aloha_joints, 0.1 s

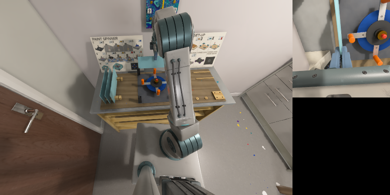R joints -25 35 -21 80 13 67 86, 625 116 181, 0 0 -100, -99 -12 0, 3. Torso joints 514. Base. Camera -9 154 660, 51 3 -86, 5 -100 0
[-0.440, 0.607, -0.368, 1.403, 0.222, 1.172, 1.494, 0.03, 0.514, 0.000, 0.000, 0.000]

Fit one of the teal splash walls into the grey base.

[-0.439, 0.620, -0.365, 1.418, 0.226, 1.144, 1.491, 0.00, 0.514, 0.000, 0.000, 0.000]
